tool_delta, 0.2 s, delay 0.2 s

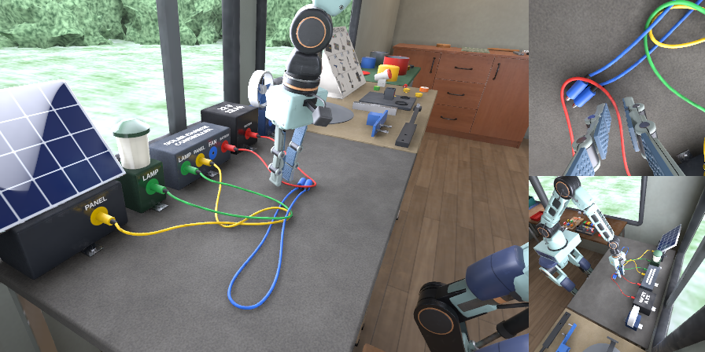R 48 305 610, -10 99 13, -76 1 -65, 21. Base. Camera 338, 2 46 89, 100 -3 0

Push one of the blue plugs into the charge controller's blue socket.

R501500506500500500479 B500500500
